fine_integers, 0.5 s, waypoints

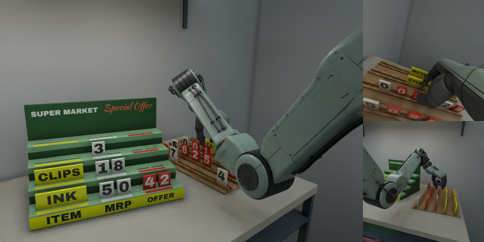R 693 -17 82, 22 -3 -97, 17 -98 7, 10, tips 19 36 148, 21 77 150, 8 52 89, -14 48 80. Base. Camera -169 424 416, 90 -35 -27, -36 -93 3
69278,-1714,8164,30603,2699,3381,965,1922,3573,14837,2101,7659,15021,799,5237,8943,-1385,4811,7952,0,0,0

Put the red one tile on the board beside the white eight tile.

69376,-1745,6989,30618,2696,3358,250,1923,3973,14837,2104,7036,15028,793,5238,8915,-1351,4864,7922,-7,0,4
